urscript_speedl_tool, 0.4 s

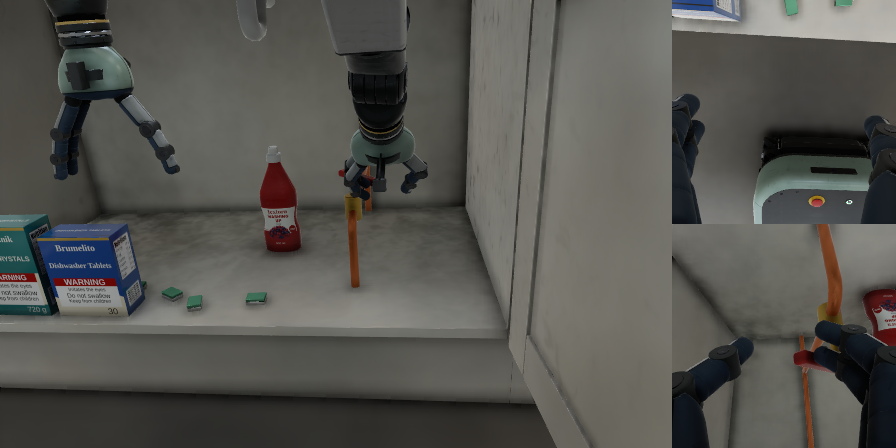R 63 248 766, 7 77 64, -99 0 11, 49, tips 0 -33 145, 12 33 147, -12 32 147. L -301 152 639, 0 100 0, 99 0 -12, 126, tips 0 75 145, 12 -74 147, -12 -74 147. Camera 611, -3 37 93, 100 7 0

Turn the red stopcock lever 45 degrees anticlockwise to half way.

speedl(in_tool([0.016, 0.012, -0.033, 0.00, 0.08, 0.02]), a=5) # right
rq_move(120) # right
set_thumb([0.000, -0.043, 0.000]) # right
set_index([0.000, 0.042, 0.001]) # right
set_middle([0.000, 0.047, 0.010]) # right
speedl(in_tool([0.000, 0.000, 0.000, 0.00, 0.00, 0.00]), a=5) # left
rq_move(0) # left
set_thumb([0.000, 0.000, 0.000]) # left
set_index([0.000, 0.000, 0.000]) # left
set_middle([0.000, 0.000, 0.000]) # left
